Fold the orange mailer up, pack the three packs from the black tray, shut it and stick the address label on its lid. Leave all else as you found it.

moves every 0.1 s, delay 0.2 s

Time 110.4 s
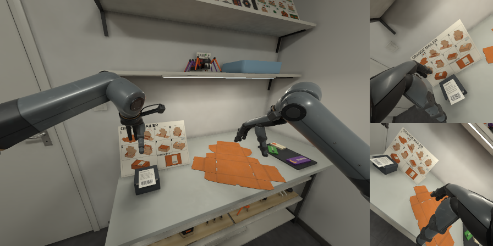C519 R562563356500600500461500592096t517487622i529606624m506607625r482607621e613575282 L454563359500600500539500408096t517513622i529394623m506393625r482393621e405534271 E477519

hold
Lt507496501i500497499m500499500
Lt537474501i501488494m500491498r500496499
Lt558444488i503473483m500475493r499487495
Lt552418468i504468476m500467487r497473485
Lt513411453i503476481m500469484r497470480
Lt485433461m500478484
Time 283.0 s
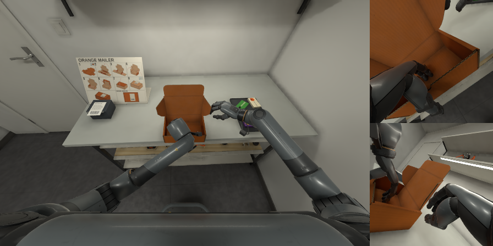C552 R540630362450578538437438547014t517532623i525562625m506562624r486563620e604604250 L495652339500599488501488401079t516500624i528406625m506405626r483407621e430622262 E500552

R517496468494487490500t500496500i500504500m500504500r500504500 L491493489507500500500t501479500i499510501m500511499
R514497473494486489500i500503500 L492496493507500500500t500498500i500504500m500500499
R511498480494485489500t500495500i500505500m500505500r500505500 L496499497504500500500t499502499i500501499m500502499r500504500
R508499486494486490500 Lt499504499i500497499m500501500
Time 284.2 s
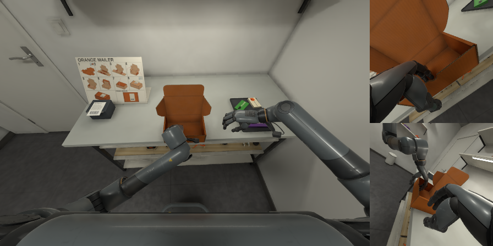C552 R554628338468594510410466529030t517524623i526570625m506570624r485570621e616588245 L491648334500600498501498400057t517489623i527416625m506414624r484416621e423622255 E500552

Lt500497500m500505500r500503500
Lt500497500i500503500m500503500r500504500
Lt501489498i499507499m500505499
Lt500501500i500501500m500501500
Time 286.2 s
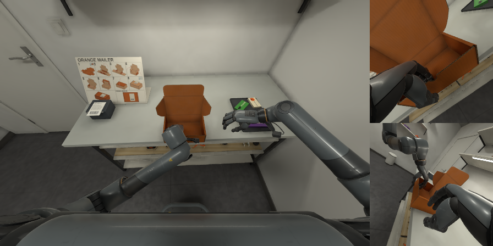C552 R554628338468594510410466529030t517524623i526570625m506570624r485570621e616588245 L491648334500600498501498400025t517473623i525432624m506430624r486432621e423622255 E500552

Lt500498500i500503500m500500501r500503500
Lt500493498i500505499m500501499
Lt500501501i500502500m500504500
Lt500495499i500503499m500503499
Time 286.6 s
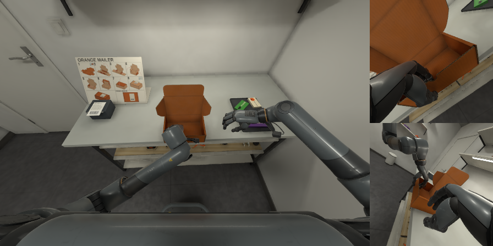C552 R554628338468594510410466529030t517524623i526570625m506570624r485570621e616588245 L491648334500600498501498400018t517468622i525435624m506432624r486433621e423622255 E500552

Lt499506502i500498501m500500501
Lt500501500i500499500m500499500
Lt500502501i500500501m500502501r500503500
Li500502500m500504500
Lm500505500
Lt500495499i500502499m500501499
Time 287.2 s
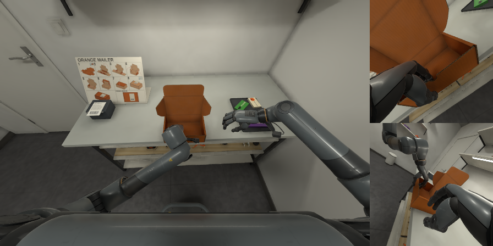C552 R554628338468594510410466529030t517524623i526570625m506570624r485570621e616588245 L491648334500600498501498400016t517468623i525437624m506434624r486436621e423622255 E500552

Lt500499500i500501500m500502500r500503500
Lt500498499m500501500r500503500
Lt501489497i500505499m500504499
Lt500500501i500500501m500501500
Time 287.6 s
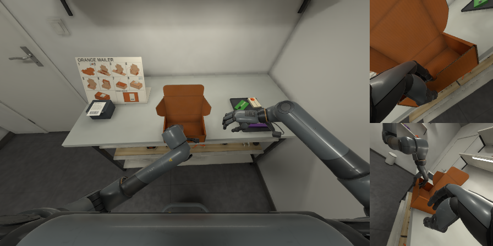C552 R554628338468594510410466529030t517524623i526570625m506570624r485570621e616588245 L491648334500600498501498400011t517466623i525439624m506438624r486439621e423622255 E500552

Lt500500501i500501500
Lt501492497i500505498m500503499r500504500
Lt502485494i499510496m500506498r500505500
Lt500501501i500500501m500501501r500503500
